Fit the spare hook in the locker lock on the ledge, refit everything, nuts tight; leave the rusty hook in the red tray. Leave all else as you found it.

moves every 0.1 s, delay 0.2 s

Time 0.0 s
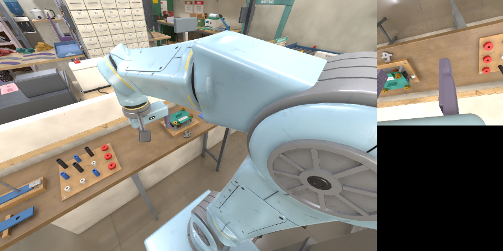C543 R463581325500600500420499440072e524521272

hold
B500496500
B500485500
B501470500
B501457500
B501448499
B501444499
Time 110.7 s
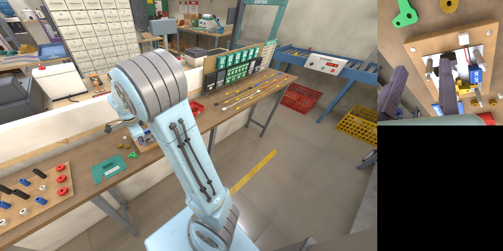C542 R432625356500600500439500580043e479530306

R496511494500499500500
hold
hold
hold
hold
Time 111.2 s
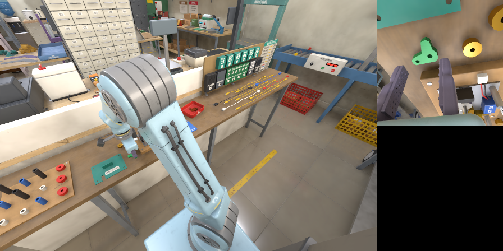C543 R430630352500600500438500579043e476531306

R500508500
R501515499500501500500
R501515499
R501509498
R501504499
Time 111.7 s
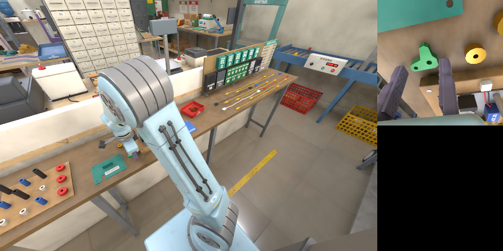C543 R430635352500600500439500579043e474532307

hold
R500500500
hold
R500500500500500500460
R500500500500500500460
R500500500500500500460
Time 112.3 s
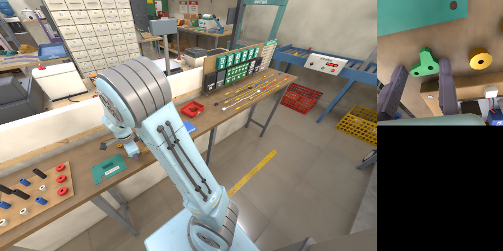C543 R430636352500600500439500579040e473532307

R500500500500500500464
hold
hold
R500498500
R500489500
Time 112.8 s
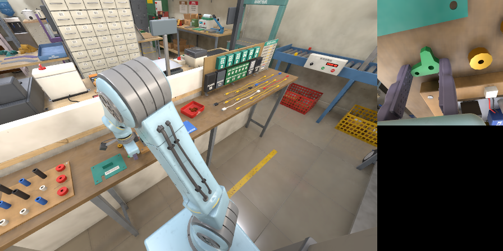C543 R430636352500600500439500579035e473532307

R502478502
R508469511
R515465522
R521469532
R524477537
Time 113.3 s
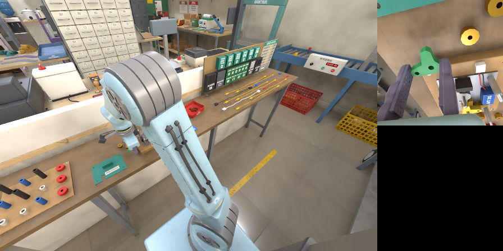C542 R435621358500600500439500579035e480529306

R523490536
R519501531
R512510520
R506513510
R503509503
